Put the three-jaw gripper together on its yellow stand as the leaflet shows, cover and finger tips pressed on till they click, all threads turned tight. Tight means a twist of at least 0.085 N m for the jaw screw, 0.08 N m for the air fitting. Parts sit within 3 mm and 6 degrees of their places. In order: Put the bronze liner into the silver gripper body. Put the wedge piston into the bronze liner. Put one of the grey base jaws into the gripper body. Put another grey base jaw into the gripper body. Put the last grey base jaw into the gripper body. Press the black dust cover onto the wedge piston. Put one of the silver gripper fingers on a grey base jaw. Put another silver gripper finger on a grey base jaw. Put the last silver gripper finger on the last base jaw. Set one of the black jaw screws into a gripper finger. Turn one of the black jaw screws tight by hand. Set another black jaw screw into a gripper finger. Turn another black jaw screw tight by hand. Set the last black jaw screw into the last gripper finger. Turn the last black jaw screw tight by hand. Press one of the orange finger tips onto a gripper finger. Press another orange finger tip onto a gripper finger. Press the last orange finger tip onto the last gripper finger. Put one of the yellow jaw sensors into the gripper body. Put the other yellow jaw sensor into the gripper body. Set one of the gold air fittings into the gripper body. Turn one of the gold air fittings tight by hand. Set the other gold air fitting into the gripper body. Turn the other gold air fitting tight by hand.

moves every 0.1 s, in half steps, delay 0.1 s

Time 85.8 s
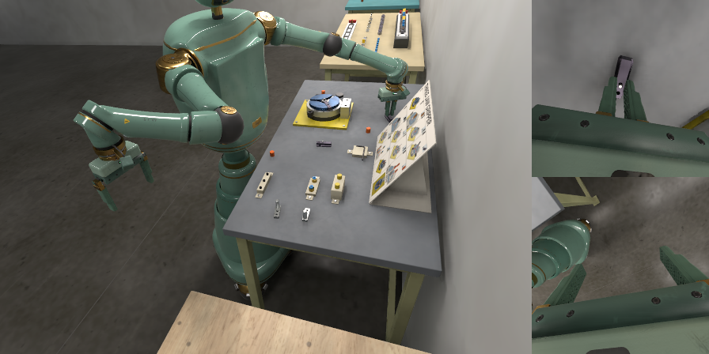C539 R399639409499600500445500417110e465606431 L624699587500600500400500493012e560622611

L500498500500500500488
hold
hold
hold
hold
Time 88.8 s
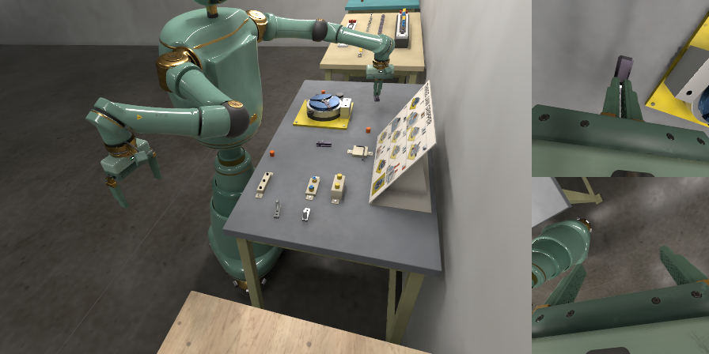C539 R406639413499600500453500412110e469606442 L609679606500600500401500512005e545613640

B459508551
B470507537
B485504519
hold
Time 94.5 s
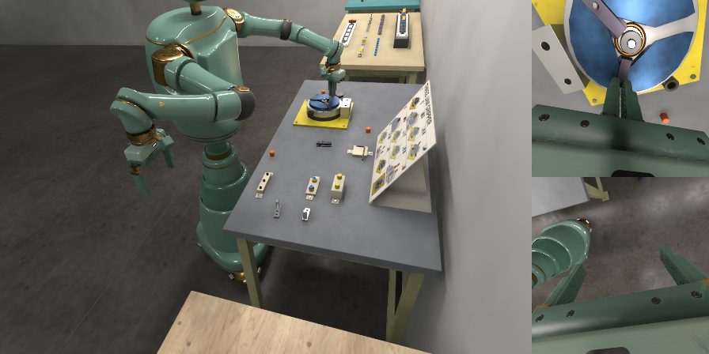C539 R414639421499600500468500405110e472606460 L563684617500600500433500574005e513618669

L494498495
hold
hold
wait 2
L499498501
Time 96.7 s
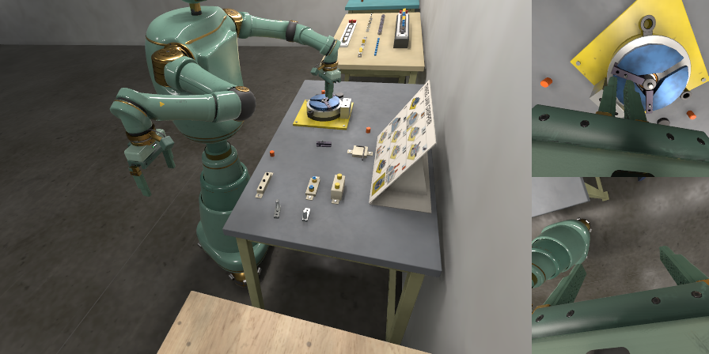C539 R414639421499600500468500405110e472606460 L554674587500600500470500595012e522618652

L467516391500536500500
L469522392500534500500
L469528395499534499500
L469532398499534499500
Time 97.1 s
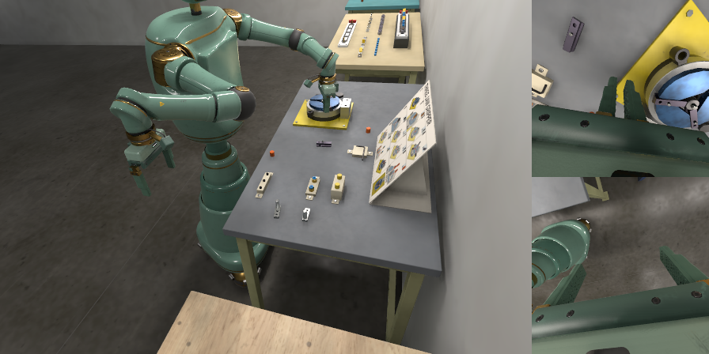C539 R414639421499600500468500405110e472606460 L549678566500600501494499600012e525621637

L472536409499532499500
L477538425499528499500
L482536443497520500500
L488532462497514500500
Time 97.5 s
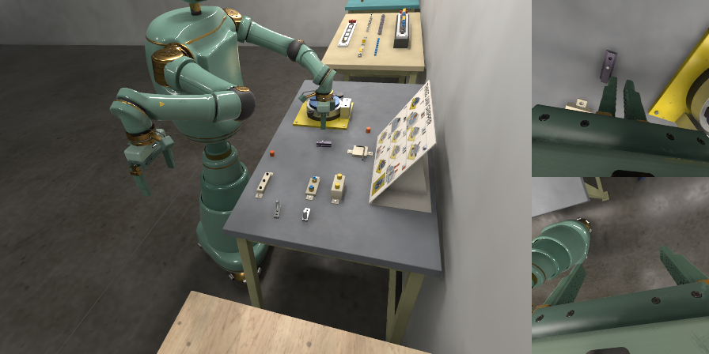C539 R414639421499600500468500405110e472606460 L543687546499600501518500598012e522628615

L495520482499508499500
hold
hold
L499500501500500500500
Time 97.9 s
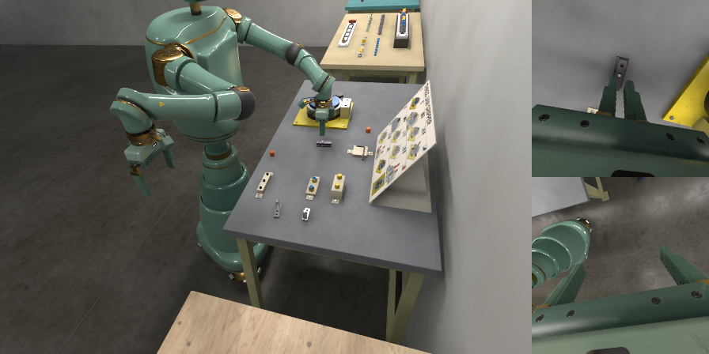C539 R414639421500600500468500405110e472606460 L542689543500600500522500598012e521629612

hold
L500504500
L503526500
L501546499
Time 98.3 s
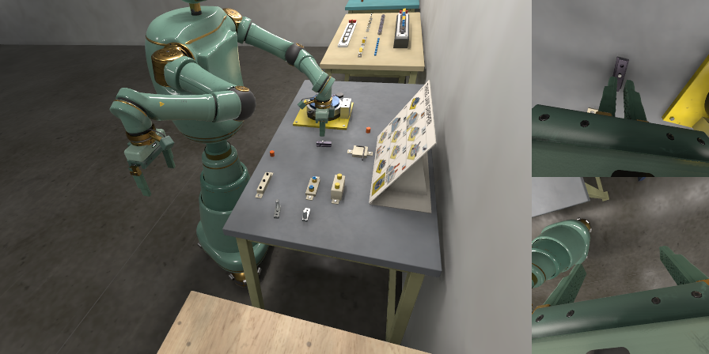C539 R414639421500600500468500405110e472606460 L543690543500600500522500598012e521629612

L500544500
L500528500
L500516500
L500510500
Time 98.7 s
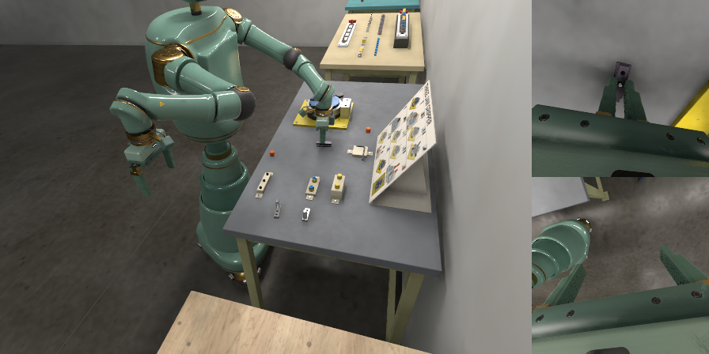C539 R414639421500600500468500405110e472606460 L543699543500600500522500598012e518634610

hold
L499504501
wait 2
L499502501
L499500501
L499498501
hold
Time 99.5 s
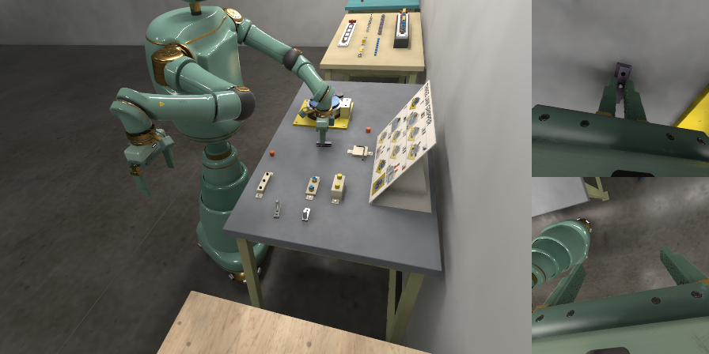C539 R414639421500600500468500405110e472606460 L543699543500600500522500598012e518634610

hold
L500500500500502500488
hold
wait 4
L499472501
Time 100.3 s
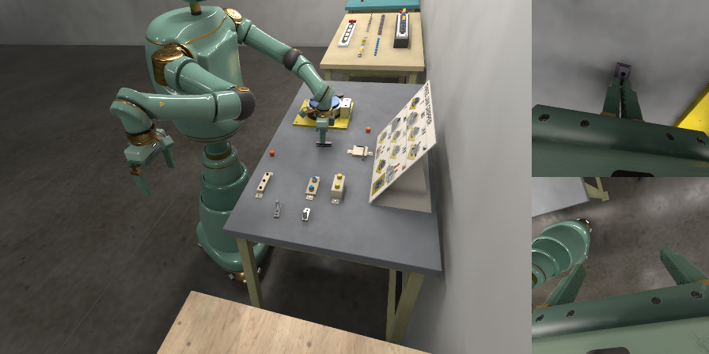C539 R414639421500600500468500405110e472606460 L543699543500600500523500597005e518634610

L495444509
L477434549500502500500
L454436594500504500500e526470611
L452440611499504501500
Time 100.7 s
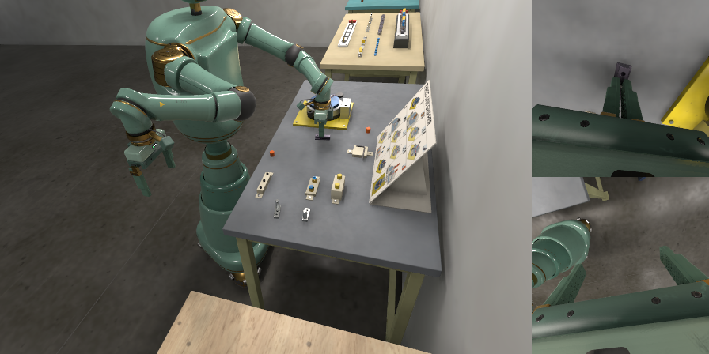C539 R414639421500600500468500405110e472606460 L541690547501600500523500597005e521631617

L459448609502504504500
L465456606503504503500
L466460608501504501500
L469466613501504501500
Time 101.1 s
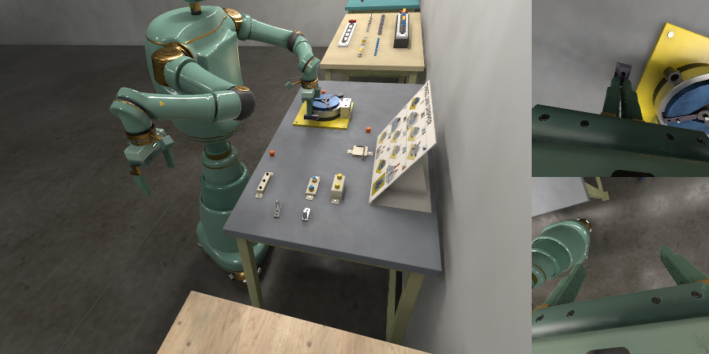C539 R414639421500600500468500405110e472606460 L530678574501600499526501596005e522622649

L472474616503504503500
L477484617503504503500
L485496614501506501500
L494512604
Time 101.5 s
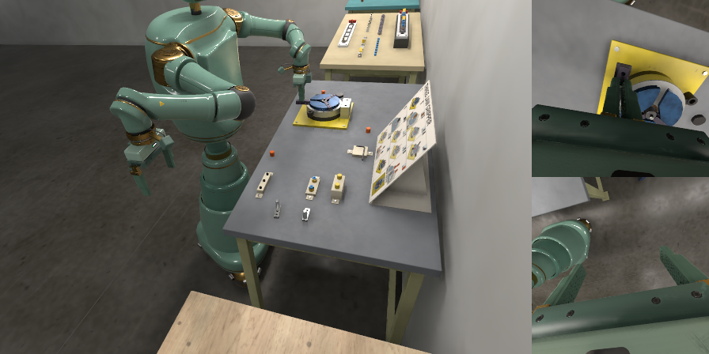C539 R414639421500600500468500405110e472606460 L525673599500600500529500596005e511615673

L502526589500502500500
L508534565500502500500
L514534540501502499500
L509520519
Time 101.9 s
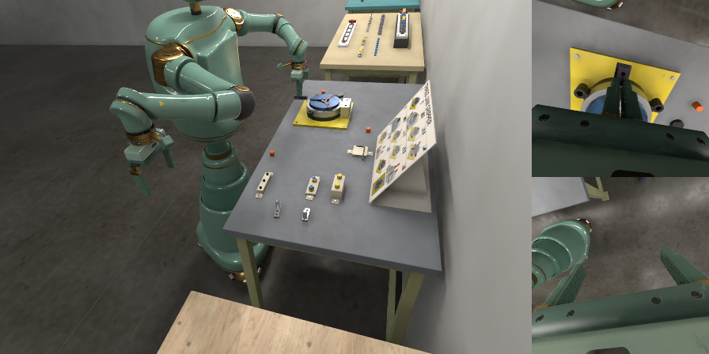C539 R414639422500600500468500405110e472606460 L525680616500600500532500595005e502613684

hold
hold
hold
hold
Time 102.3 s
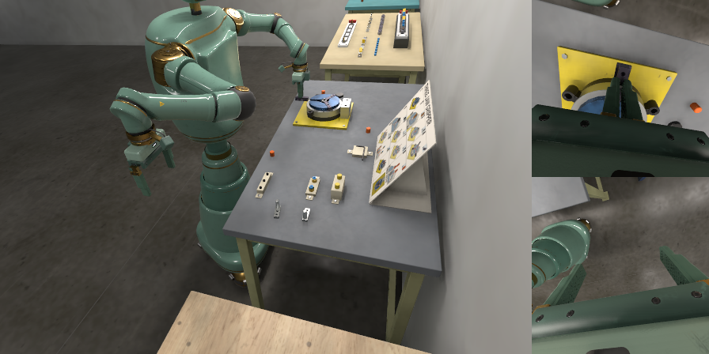C539 R414639421500600500468500405110e472606460 L526681617500600500532500595005e501613684

L500504500
L499508499
L499510499
L500508500
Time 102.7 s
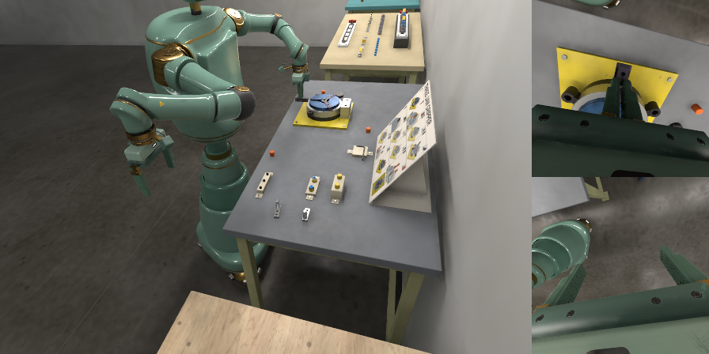C539 R414639421500600500468500405110e472606460 L526683617500600500532500595005e501614684

L501506501
L503504500
L506500497
L506498497
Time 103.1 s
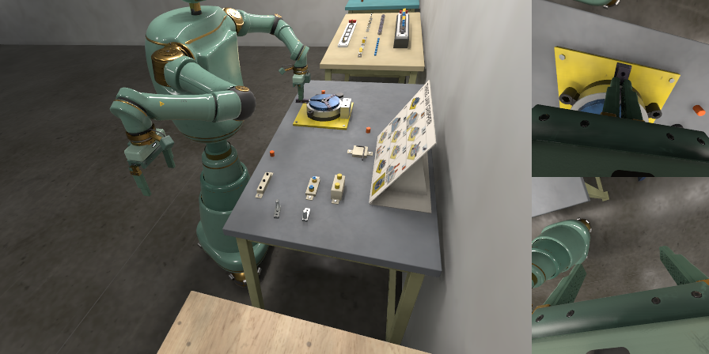C539 R414639421500600500468500405110e472606460 L527684617500600500532500595005e502615683

L506498497
L504498498
L504498498
L507498498
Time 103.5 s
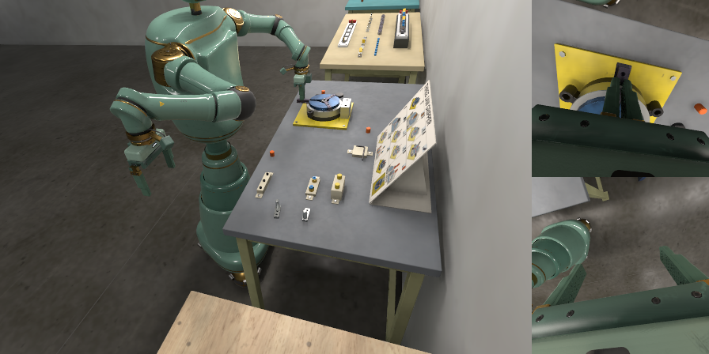C539 R414639421500600500468500405110e472606460 L528684617500600500532500595005e502615683

L508500497
L510500498
L511498497
L510498495
